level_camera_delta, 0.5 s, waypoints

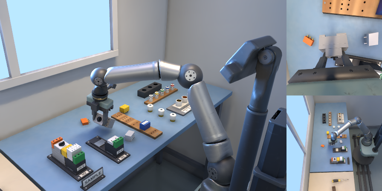R -184 616 1026, -7 99 14, 88 13 -46, 46. Base. Camera 698, 1 43 90, 100 -2 0

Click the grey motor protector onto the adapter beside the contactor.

R510464448444510531490
